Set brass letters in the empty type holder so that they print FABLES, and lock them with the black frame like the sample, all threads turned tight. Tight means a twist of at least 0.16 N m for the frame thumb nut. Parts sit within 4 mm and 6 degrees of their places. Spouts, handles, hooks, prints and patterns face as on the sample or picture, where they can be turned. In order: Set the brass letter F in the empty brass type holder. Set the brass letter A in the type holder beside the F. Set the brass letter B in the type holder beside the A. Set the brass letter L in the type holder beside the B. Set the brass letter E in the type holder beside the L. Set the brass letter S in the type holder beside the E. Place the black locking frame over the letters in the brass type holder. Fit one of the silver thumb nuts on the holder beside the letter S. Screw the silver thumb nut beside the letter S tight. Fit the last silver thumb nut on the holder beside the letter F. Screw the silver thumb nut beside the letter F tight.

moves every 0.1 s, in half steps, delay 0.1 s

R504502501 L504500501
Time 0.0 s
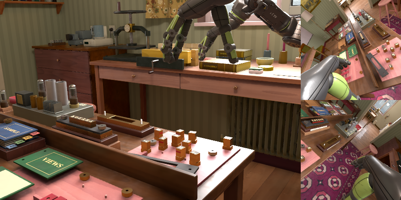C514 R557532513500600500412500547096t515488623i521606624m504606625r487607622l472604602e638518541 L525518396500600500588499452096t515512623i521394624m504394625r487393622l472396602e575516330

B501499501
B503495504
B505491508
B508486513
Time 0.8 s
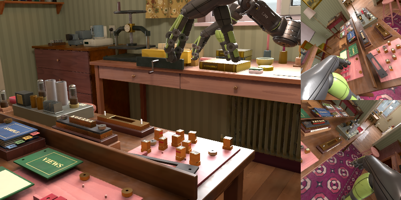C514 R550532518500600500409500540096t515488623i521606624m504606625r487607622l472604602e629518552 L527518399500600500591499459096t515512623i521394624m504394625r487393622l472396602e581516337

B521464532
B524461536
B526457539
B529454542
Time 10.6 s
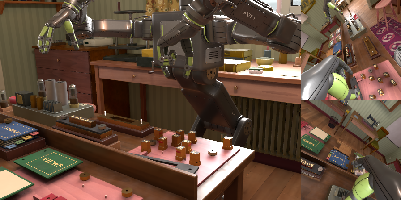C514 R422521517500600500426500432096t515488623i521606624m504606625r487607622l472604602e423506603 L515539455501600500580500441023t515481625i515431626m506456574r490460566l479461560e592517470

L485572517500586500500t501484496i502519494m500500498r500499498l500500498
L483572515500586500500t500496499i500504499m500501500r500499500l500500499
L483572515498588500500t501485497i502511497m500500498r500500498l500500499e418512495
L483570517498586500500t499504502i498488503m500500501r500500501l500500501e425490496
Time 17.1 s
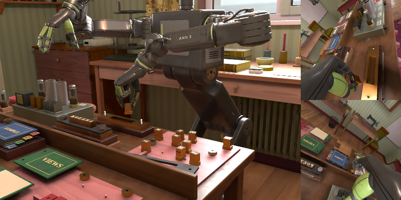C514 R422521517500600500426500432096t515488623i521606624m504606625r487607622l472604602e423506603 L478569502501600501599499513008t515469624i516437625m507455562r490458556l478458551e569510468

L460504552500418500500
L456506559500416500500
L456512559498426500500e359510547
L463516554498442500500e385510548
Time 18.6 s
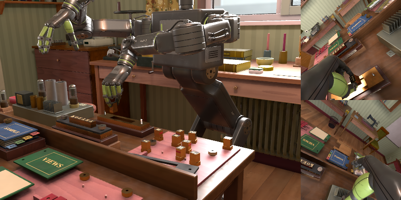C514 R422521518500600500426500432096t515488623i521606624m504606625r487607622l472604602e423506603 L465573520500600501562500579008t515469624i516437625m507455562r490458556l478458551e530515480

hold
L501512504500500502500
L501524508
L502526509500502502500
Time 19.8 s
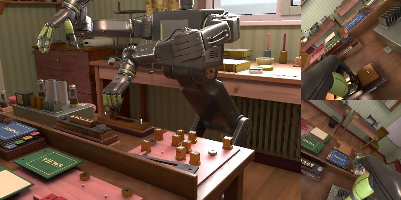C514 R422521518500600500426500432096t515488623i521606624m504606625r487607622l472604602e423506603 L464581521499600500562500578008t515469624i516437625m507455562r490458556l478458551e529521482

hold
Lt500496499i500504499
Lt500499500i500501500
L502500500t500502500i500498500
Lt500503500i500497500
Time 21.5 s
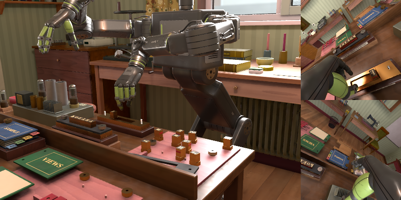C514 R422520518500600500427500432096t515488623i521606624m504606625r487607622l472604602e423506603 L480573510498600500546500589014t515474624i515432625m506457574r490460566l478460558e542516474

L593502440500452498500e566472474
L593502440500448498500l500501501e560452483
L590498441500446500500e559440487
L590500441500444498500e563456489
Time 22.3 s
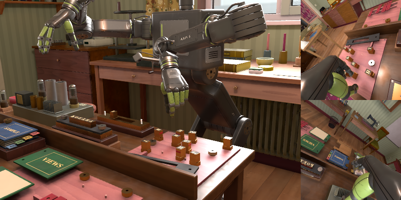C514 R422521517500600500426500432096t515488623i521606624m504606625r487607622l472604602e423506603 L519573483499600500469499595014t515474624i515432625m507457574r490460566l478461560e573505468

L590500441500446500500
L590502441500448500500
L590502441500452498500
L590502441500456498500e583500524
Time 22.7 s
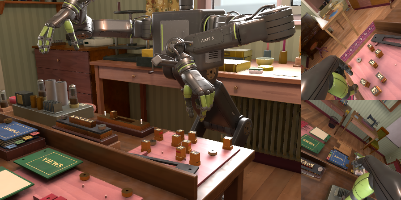C514 R423521517500600500427500432096t515488623i521606624m504606625r487607622l472604602e423506603 L538573470499600501435499576014t515474624i515432625m507457574r490460566l478461560e593507470

L583502446500464498500e575502526
L570506454498474500500e567510525
L553512467498482500500e541512520
L530518481498490498500
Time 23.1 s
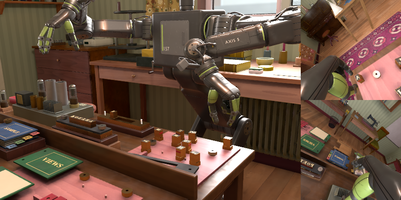C514 R423520517500600500427500432096t515488623i521606624m504606625r487607622l472604602e423506603 L552573460499600501421499561014t515474624i515432625m507457574r490460566l478461560e605509475

L511518494498494498500
L502510500500498500500
hold
hold
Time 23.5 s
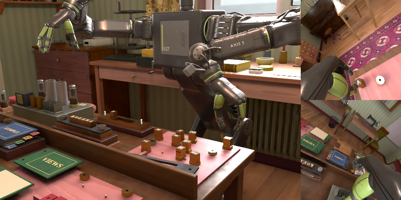C514 R422521517500600500426500432096t515488623i521606624m504606625r487607622l472604602e423506603 L555576458500600501419499558014t515474624i515432625m507457574r490460566l478461560e608510476

hold
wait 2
L497500504
hold
hold
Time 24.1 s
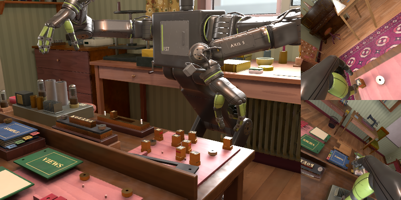C514 R422521517500600500427500432096t515488623i521606624m504606625r487607622l472604602e424506603 L555576458500600501419499558014t515474624i515432625m507457574r490460566l478461560e608509476

hold
L499514504498500500500
L499528506
L501536504
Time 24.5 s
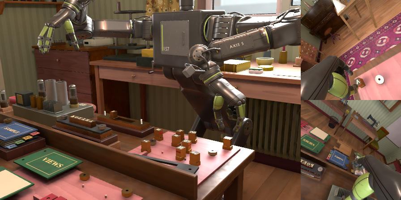C514 R423521517500600500426500432096t515488623i521606624m504606625r487607622l472604602e424506603 L555579459500600500419500558014t515474624i515432625m507457574r490460566l478461560e607510475

L499536504
L499530504
L500522502
L502512502
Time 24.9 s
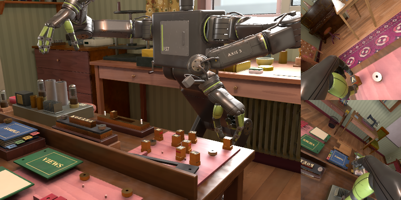C514 R422521517500600500426500432096t515488623i521606624m504606625r487607622l472604602e424506603 L555585459500600500419500558014t515474624i515432625m507457574r490460566l478461560e605512474

hold
hold
L500502502
Lt500496500i500504500
hold
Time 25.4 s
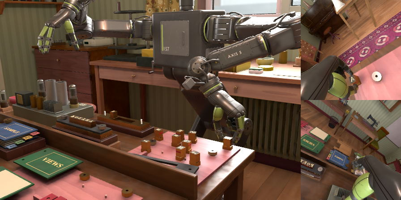C514 R423521517500600500427500432096t515488623i521606624m504606625r487607622l472604602e424506603 L555586459500600500419500558013t515473624i515433625m507457574r490460566l478461560e605512474

Lt500496500i500505500
Lt500496500i500505500
Lt500499500i500501500
Lt501495498i501505498m500500499r500500499l501500499
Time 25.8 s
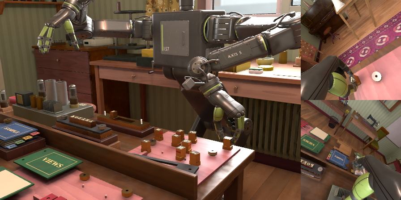C514 R422521517500600500426500432096t515488623i521606624m504606625r487607622l472604602e424506603 L555586459500600500419500558009t515470625i515437626m507457574r490460566l478461560e605512474

Lt501492497i501508497m500500497r500500497l501500497
hold
Lt500492498m500500497r500500497l501500497
Lm500500497r500500497l501499497
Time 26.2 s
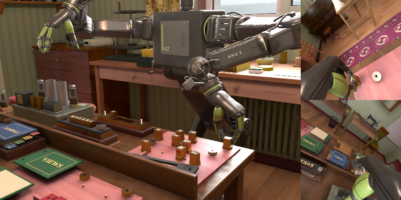C514 R422521517500600500426500432096t515488623i521606624m504606625r487607622l472604602e424506603 L555586459500600500419500558008t515469624i515438625m507457571r490460563l479461557e605512474

Lm500500497
L500496502m500500497r500500497l500500498
L500480502m500500497l500500498
L499462504m500500497r500499497l500500498
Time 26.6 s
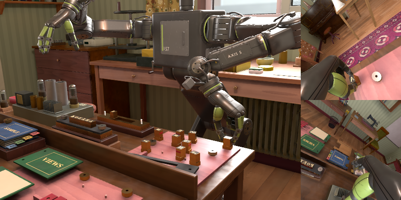C514 R422521517500600500427500432096t515488623i521606624m504606625r487607622l472604602e424506603 L555584459500600500419500558008t515469624i515437625m507456567r490460560l479461553e605511475

L494446509498502500500
L485440516500508500500m500500497r500499498l500499499
L462448528500516500500
L439462542500524498500e451474479
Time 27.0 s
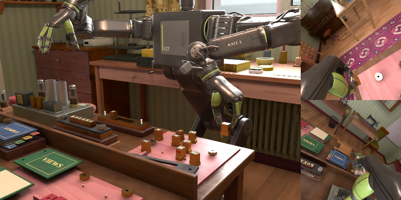C514 R423521517500600500426500432096t515488623i521606624m504606625r487607622l472604602e423506603 L551572462499600500422500563008t515469624i515437625m507456564r490459557l479460552e605509474

L421478552500532498500i501508498m500499499r500499499l500499499e424474474
L411488561500540500500e413478476
L411498565500548500500e412484480
L409498564500554500500r499499499e412484484
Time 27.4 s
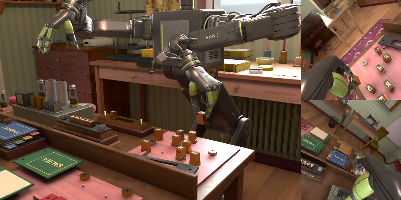C514 R422521517500600500426500432096t515488623i521606624m504606625r487607622l472604602e423506603 L533569474500600500444500583008t515469624i515437625m507455563r490458556l478459551e587505469

L409500562500556500500e408486491
L411502563500558500500e413486496
L411500563500560502500e418486503
L411500563500560502500e419486507
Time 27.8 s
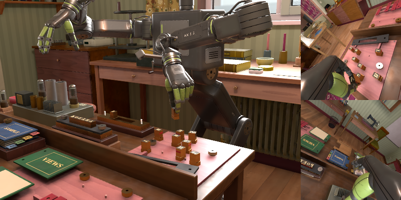C514 R422521517500600500426500432096t515488623i521606624m504606625r487607622l472604602e423506603 L513569487500600499484501599008t515469624i515437625m507455563r490457556l478459551e568502468

L411500563500560500500e422488512
L409500562500560500500e428490513
L409502562500556500500e432492516
L409500562502552502500e433492522
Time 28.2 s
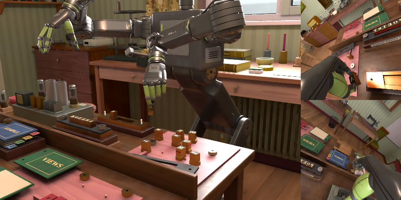C514 R422521518500600500426500432096t515488623i521606624m504606625r487607622l472604602e423506603 L496569499501600499523501597008t515469624i515437625m507455563r490457556l478459551e555501471

L409502562502548502500e437492523
L412502559500544502500e438494525
L421504552500534500500e440498529
L435506545500524500500e448502527
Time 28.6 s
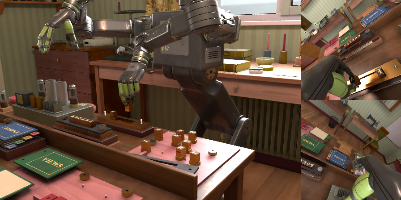C514 R422521518500600500426500432096t515488623i521606624m504606625r487607622l472604602e423506603 L475570514501600499556500583008t515469624i515437625m507455563r490457556l478459551e536500478

L453508534502514502500e464504520
L472508521502508502500e477502514
L488504510
hold
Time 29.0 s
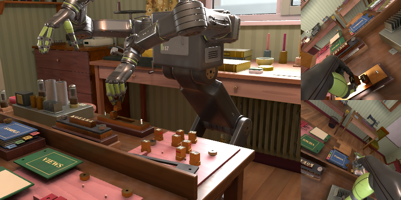C514 R422521518500600500426500432096t515488623i521606624m504606625r487607622l472604602e423506603 L468571519501600500563500578008t515469624i515437625m507455563r490457556l478459551e530501481

hold
hold
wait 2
L502502498
L505502497
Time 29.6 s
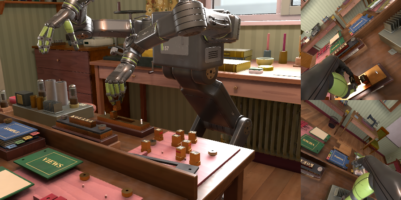C514 R422521518500600500426500432096t515488623i521606624m504606625r487607622l472604602e423506603 L468571519500600500562500578008t515469624i515437625m507455563r490457556l478459551e530501481

L504502499
hold
hold
L500518500500498500500
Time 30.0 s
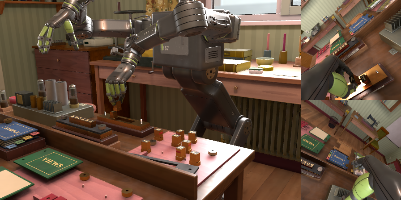C514 R422521518500600500426500432096t515488623i521606624m504606625r487607622l472604602e423506603 L468571519500600500562500578008t515469624i515437625m507455563r490457556l478459551e531501481

L500532498500496500500
L502534500
L502528500500498502500
L500524502
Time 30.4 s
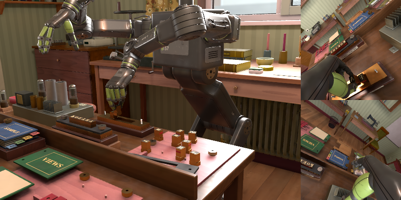C514 R422521518500600500426500432096t515488623i521606624m504606625r487607622l472604602e423506603 L468576518500600500561500579008t515469624i515437625m507455563r490457556l478459551e529505481

L500522502
L500518502
L500516502
L500510502
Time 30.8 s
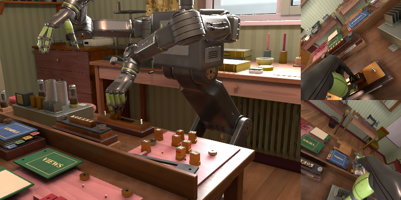C514 R422521518500600500426500432096t515488623i521606624m504606625r487607622l472604602e423506603 L467581519500600500560500580008t515469624i515437625m507455563r490457556l478459551e528508481

hold
hold
Lt501494499i501506499
L502498502t500498500i500502500
L502486500t500501500i500499500
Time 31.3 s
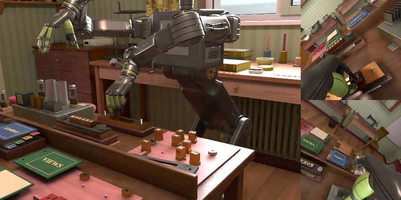C514 R422521518500600500426500432096t515488623i521606624m504606625r487607622l472604602e423506603 L467582519500600500560500580008t515469624i515437625m507455563r490457556l478459551e528509482

L507472497t500503500i500497500e506472499
L517468487500508500500
L529470473500520500500i500498500m500500501r500500501l500500501
L545478455500540500500t500501500i500498500m500501505r500500503l500501504
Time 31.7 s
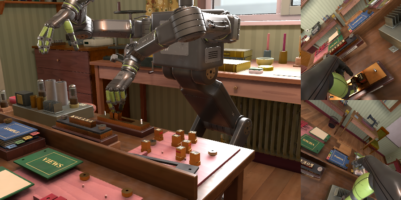C514 R422521518500600500426500432096t515488623i521606624m504606625r487607622l472604602e423506603 L469576517500600500564500577013t515472624i515434626m507455563r490457556l478459551e534503478

L555486443500558498500t500501500m500502507r500501503l500501503
L560492442500572500500m500502505r500502506l501502505e653478455
L559496446500578500500m499500506r500501504l501500503e651480473
L549498454500574500500m499499504r500500504l500499503e624480490
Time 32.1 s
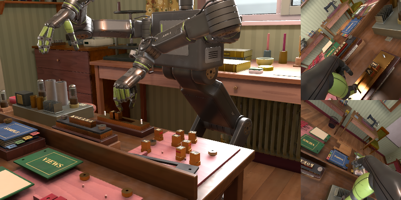C514 R422521517500600500427500432096t515488623i521606624m504606625r487607622l472604602e423506603 L480573505500600500591500542013t514473624i515432626m507458569r490459561l478460556e564499469

L539500463500566500500m500499504r500500502l500500502e591472503
L532500467500560500500t501501501r500500502e564464508
L530500471500554500500r500500502
L527498473498546500500l501500501e540490505
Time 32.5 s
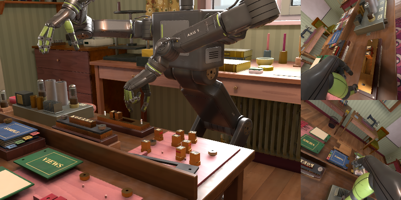C514 R423521517500600500426500432096t515488623i521606624m504606625r487607622l472604602e423506603 L488573497501600500600499501014t515474624i515432626m507457574r490459564l478460558e577495469

L527500475498544500500r500501501l501500501e538518501
L529502473500546500500e543542498
L534502468500550500500l500501501e543558498
L541502463500554500500e533554500
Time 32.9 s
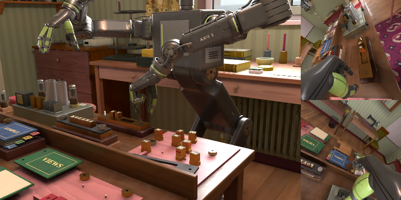C514 R422521517500600500426500432096t515488623i521606624m504606625r487607622l472604602e423506603 L494572490500600499595499468015t515474625i515432626m507457574r490460566l479460559e586498470

L541504463500550500500e520538502
L539506465500544500500
L529512475498532500500
L514518488498520500500
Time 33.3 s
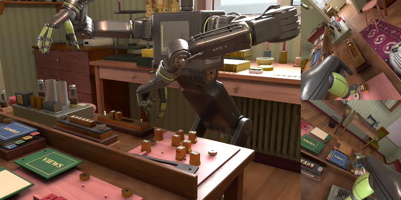C514 R423521517500600500427500432096t515488623i521606624m504606625r487607622l472604602e424507603 L503573481500600500576500435015t515474625i515432626m507457574r490460566l478461560e592508470

L504516499500510500500
L502508500
hold
hold
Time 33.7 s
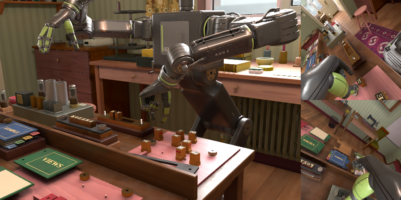C514 R422521517500600500427500432096t515488623i521606624m504606625r487607622l472604602e424507603 L504576480500600500572500430015t515474625i515432626m507457574r490460566l478461560e592509470

hold
hold
L499500504
L497500506
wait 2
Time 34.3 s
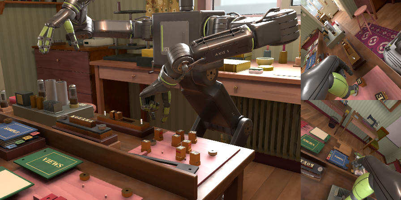C514 R422521517500600500426500432096t515488623i521606624m504606625r487607622l472604602e424507603 L504575480500600500572500430015t515474625i515432626m507457574r490460566l478461560e591509470

hold
L502516502
L504532503
L504540503
